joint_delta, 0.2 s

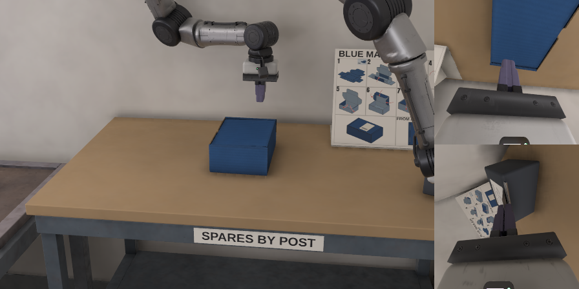R joints -15 61 -56 44 -126 -57 115, 198 -677 93, 88 7 -47, -47 -3 -88, 0. L joints 28 -1 -90 95 28 -95 -60, 216 -131 168, 0 0 -100, -46 89 0, 0. Torso joints 611. Base. Camera -1071 -1014 622, 72 59 -36, 63 -78 -1

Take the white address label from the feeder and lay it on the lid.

R475528510548523510479499 L500499500500500500500501 B500500500
